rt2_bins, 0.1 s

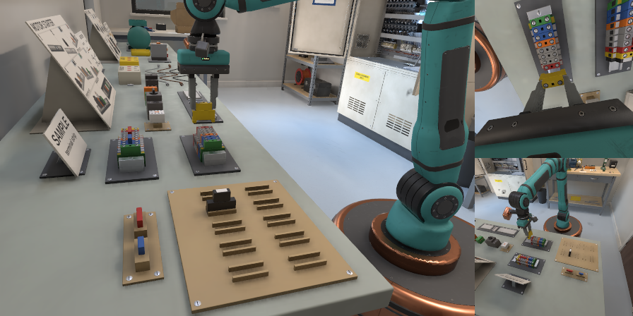R 702 -221 101, 0 0 -100, 99 -16 0, 37. Camera 973 490 312, -42 -80 -42, -90 44 5

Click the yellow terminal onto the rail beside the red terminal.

0 128 128 118 128 128 128 192
